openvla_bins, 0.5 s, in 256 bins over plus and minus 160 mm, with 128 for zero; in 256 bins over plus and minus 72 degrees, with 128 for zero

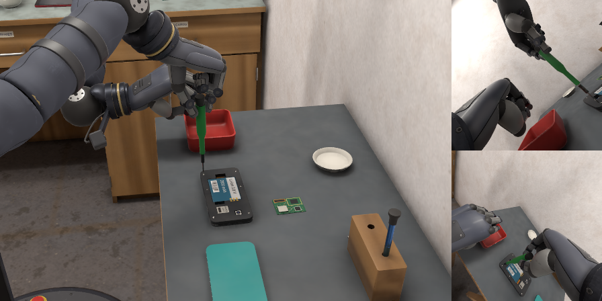R -40 -69 942, 8 84 53, 85 -33 40, 3, tips 16 34 124, 16 59 125, 6 45 63, -10 43 56, -22 42 50. L -37 -82 1072, 85 30 43, -50 68 53, 0, tips 21 -44 80, 18 -48 125, 6 -43 74, -10 -40 67, -22 -39 60. Base. Camera 1489, -1 -83 -56

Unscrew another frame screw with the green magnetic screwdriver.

128 127 128 128 201 176 0 128 128 128 128 128 128 128 128 128 128 128 128 128 128 128 128 128 128 128 128 128 0 128 128 128 128 128 128 128 128 128 128 128 128 128 128 128 128 128 128
